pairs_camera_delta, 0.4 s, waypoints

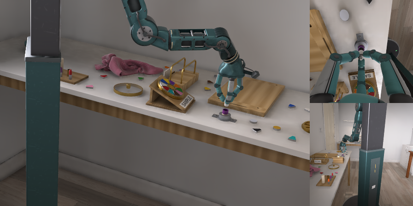R 265 -15 1893, -9 92 39, -89 11 -45, 12, tips 0 -15 152, 12 7 152, -12 7 152. Base. Camera 761, 9 -92 -38

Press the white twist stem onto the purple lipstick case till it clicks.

position x=-2 y=+20 z=+8 rotation rx=-0.2 ry=-0.2 rz=+0.1 grip=+14 thumb thumb_x=+0 thumb_y=+28 thumb_z=-19 index index_x=-33 index_y=-20 index_z=-30 middle middle_x=+35 middle_y=-20 middle_z=-32 | base forward=+0 left=+0 turn_left=+0.0
